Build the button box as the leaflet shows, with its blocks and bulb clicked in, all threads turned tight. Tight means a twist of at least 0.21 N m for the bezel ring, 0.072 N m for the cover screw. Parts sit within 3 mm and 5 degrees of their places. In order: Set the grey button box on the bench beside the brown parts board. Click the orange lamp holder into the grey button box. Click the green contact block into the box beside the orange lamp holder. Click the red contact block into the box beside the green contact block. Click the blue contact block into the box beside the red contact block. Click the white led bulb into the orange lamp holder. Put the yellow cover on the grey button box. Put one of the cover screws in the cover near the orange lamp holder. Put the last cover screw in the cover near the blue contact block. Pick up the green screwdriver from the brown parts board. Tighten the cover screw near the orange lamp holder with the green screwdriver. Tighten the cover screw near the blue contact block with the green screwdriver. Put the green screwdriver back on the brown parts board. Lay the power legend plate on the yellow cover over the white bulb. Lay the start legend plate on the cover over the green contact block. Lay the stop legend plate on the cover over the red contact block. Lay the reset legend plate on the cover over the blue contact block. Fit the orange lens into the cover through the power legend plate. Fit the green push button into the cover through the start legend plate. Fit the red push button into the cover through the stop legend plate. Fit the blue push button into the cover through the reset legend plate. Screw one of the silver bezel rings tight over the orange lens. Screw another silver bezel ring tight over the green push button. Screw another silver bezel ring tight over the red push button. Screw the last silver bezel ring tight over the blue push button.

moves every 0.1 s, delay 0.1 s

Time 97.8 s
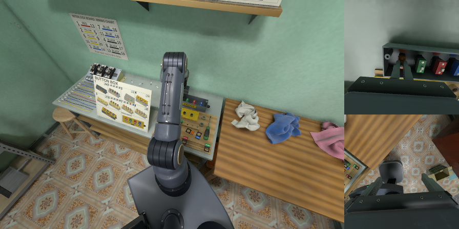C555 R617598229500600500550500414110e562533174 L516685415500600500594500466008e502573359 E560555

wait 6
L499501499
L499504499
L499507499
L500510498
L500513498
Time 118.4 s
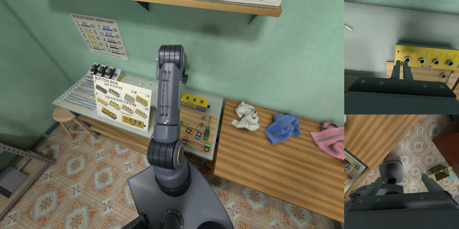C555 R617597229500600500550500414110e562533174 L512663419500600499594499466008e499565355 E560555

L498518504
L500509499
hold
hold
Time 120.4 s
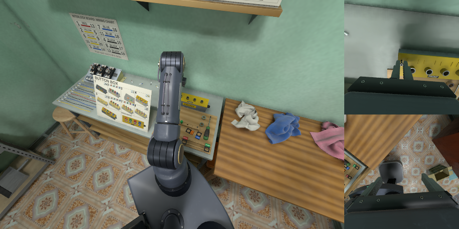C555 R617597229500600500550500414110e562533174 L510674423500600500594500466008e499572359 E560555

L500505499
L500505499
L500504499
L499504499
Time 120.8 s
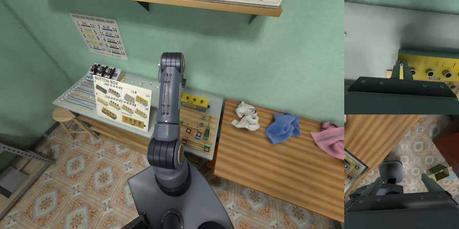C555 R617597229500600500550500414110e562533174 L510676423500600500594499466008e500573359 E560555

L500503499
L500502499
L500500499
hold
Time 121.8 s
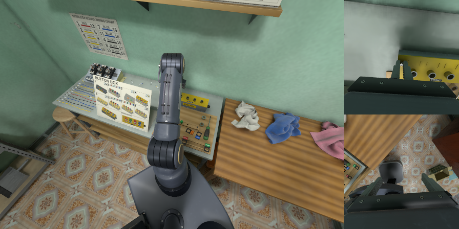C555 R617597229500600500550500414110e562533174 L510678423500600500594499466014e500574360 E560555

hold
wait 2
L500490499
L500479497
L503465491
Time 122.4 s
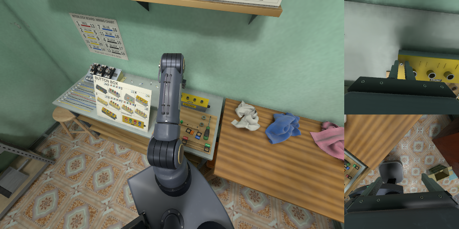C555 R617597229500600500550500414110e562533174 L510678423500600499594499466016e500574360 E560555

L507459482500500500507
L515465466
L522480451
L526492442
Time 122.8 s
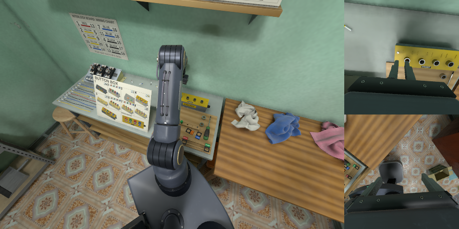C555 R617597229500600500550500414110e562533174 L512664419500600500594500466016e499561352 E560555

L528497439
L527499440500500500500
L527499440
L526499440
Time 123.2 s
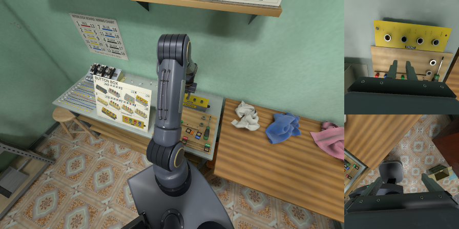C555 R617597229500600500550500414110e562533174 L525661392500600500594500466023e501549340 E560555

L527499440
L527500440
L526503443
L520513452e513498495
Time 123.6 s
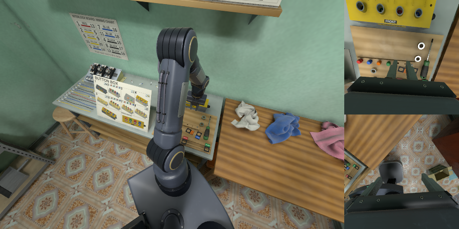C555 R617598229500600500550500414110e562533174 L536661368500600500594500466023e503542330 E560555

L515524464e520506504
L509532478e526513511
L505534490e527517514
L501529496e521517514
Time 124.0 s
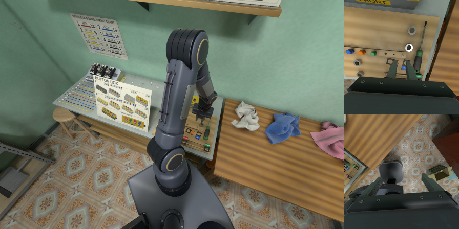C555 R617598229500600500550500414110e562533174 L543670353500600500594500466023e511543331 E560555

L499521499e515513511
L499511500e507507506
Le503503503
hold
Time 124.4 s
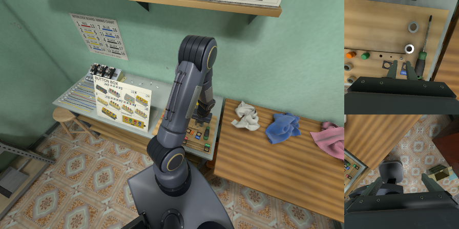C555 R617598229500600500550500414110e561533174 L543679352500600500594500466023e518549335 E560555

hold
hold
hold
hold
hold
hold
L499500500
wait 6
L498508500
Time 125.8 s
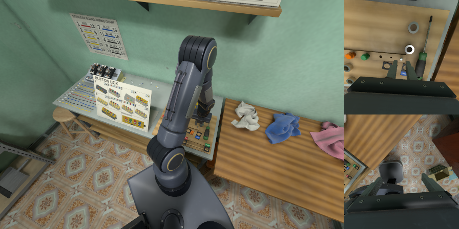C555 R617598229500600500550500414110e561533174 L543680352500600500594500466023e518549335 E560555

L498517500
L499521500
L499519499
L499512499
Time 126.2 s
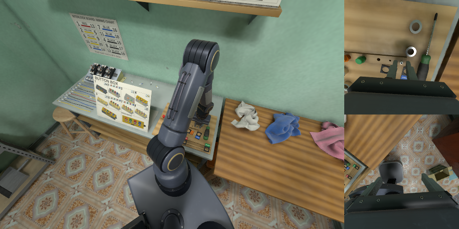C555 R617598229500600500550500414110e561533174 L543685352500600500594500466023e521553338 E560555

hold
hold
L499499500501500500495
hold
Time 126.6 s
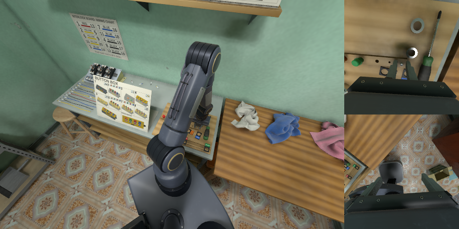C555 R617598229500600500550500414110e561533174 L543689352500600500594500466023e523555339 E560555

hold
L499499499500500500495
hold
L500499499500500500496
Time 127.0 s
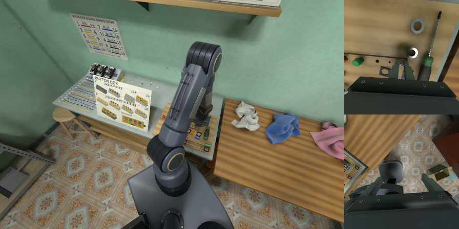C555 R617598229500600500550500414110e561533174 L543688352500600500594500467013e524555339 E560555

hold
L500500499500500500497
hold
hold
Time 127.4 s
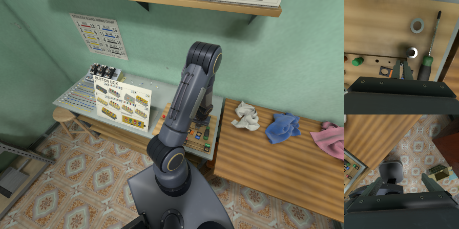C555 R617598229500600500550500414110e561533174 L543688352500600500594500467008e524555339 E560555

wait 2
L499490500
L499478500
L499461500
L500450501
L506446513
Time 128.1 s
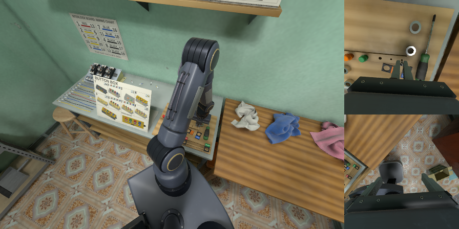C555 R617598229500600500550500414110e561533174 L543680352500600500594500466008e519549335 E560555

L512453528
L519469546
L524487556
L526498561
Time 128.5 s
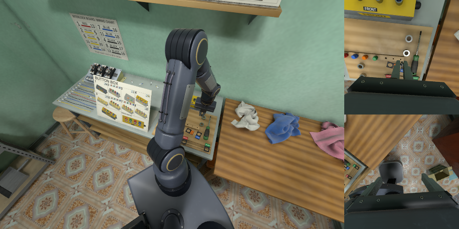C555 R617598229500600500550500414110e562533175 L548662363500600500594500466008e509543331 E560555

L527500562
L526501561
L525503558
L520513546
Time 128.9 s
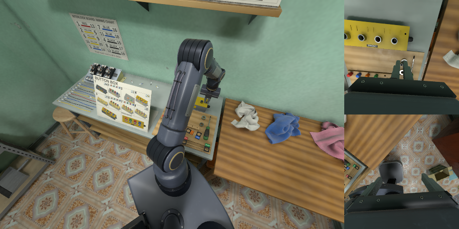C555 R617598229500600500550500414110e561533174 L557661385500600500594500467008e518555342 E560555

L514522534
L508526519
L503521507
L500512500
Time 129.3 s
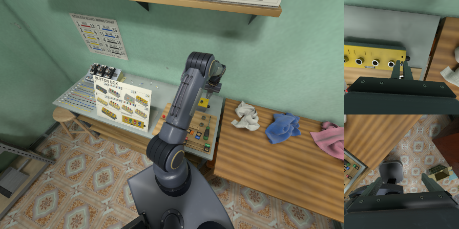C555 R617598229500600500550500414110e561533174 L565669403500600499594500466008e525569350 E560555

hold
hold
hold
hold
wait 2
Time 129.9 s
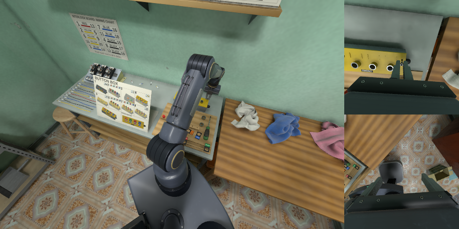C555 R617598229500600500550500414110e561533174 L565672404500600500594500466008e526571351 E560555

hold
L500500498
L500502498
L499504499
L499504499
L499504499
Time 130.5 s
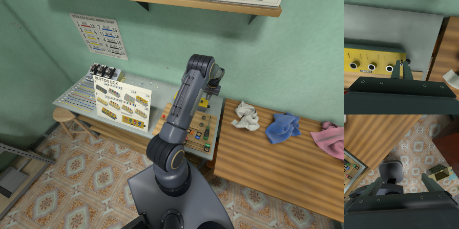C555 R617598229500600500550500414110e561533174 L565674403500600500594500466008e526571351 E560555

L500504499
L499504499
L499504499
L499504499
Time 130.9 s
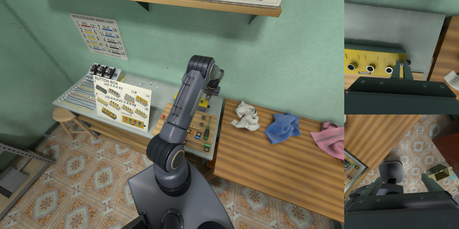C555 R617598229500600500550500414110e561533174 L565676403500600500594500467008e526572351 E560555

L500504500
L500504500
L500503499
hold
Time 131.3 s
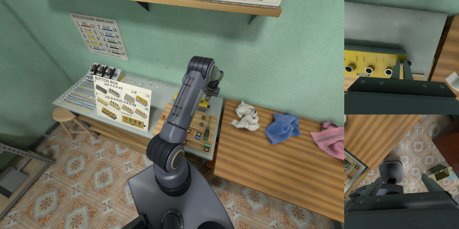C555 R617598229500600500550500414110e561533174 L565678403500600500594500467008e527574352 E560555

hold
hold
L499499499500500500508
hold
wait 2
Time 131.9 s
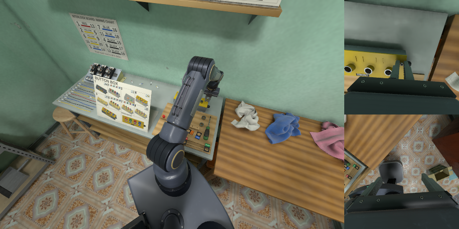C555 R617598229500600500550500414110e561533174 L565678403500600500594500467016e527574352 E560555

hold
hold
R496504507500499500460 L500491499
R491509517500497500460 L500481499e494491498
R485516530500495500460 L499467500
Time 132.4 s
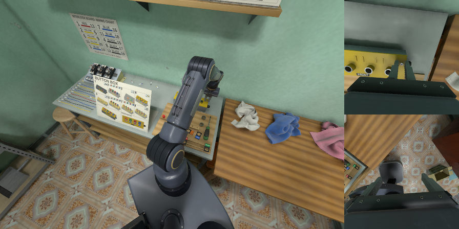C555 R617598230500600500551500414110e562533174 L565677403500600500594500467016e527573352 E560555

R480521540500493500500 L494458499500499500500
R476526549500492500460 L484454495500497500500
R474527552500491501460 L470458491500495500500
R473528553500491501471 L455470489500492500500
